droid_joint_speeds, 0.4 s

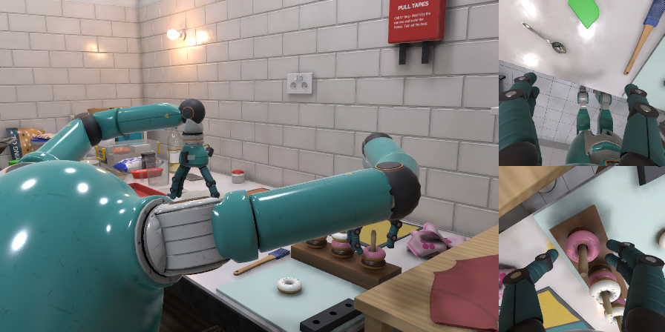R joints 114 74 -72 75 97 -94 -113, 614 -336 863, 1 1 -100, -77 64 0, 71, tips 0 -45 146, 12 44 146, -12 44 146. L joints 131 64 -76 100 -72 97 -24, 509 134 940, 0 0 -100, 0 -100 0, 126, tips 0 75 145, 12 -74 147, -12 -74 147. Torso joints 327. Base. Camera -360 -654 1246, 81 56 -19, 57 -82 -2

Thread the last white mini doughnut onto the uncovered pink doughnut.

[0.16, -0.02, 0.07, -0.11, 0.01, -0.22, -0.03, 0.43, 0.000, 0.000, 0.000, 0.000, 0.000, 0.000, 0.000, 0.000, 0.000, 0.00, 0.00, 0.00, 0.00, 0.00, 0.00, 0.00, 0.00, 0.000, 0.000, 0.000, 0.000, 0.000, 0.000, 0.000, 0.000, 0.000, 0.000, 0.000, 0.000, 0.000]
